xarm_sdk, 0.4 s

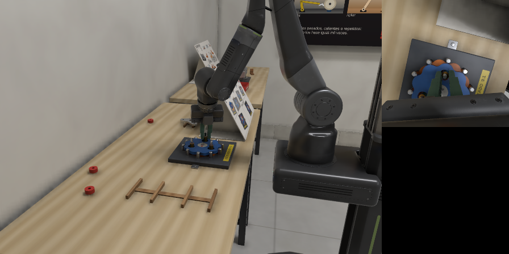R 424 -29 58, 9 -24 -97, -94 -34 0, 14. Base. Camera 184 1013 494, 26 -90 -35, -96 -27 0
arm.set_servo_cartesian([423.5, -29.1, 57.8, -180.0, -15.0, -70.0])
arm.set_gripper_position(106)
base.move(0.0, 0.0, 0.0)

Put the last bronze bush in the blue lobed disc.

arm.set_servo_cartesian([423.2, -29.2, 51.0, -180.0, -15.0, -70.0])
arm.set_gripper_position(52)
base.move(-0.1, -0.1, 0.0)
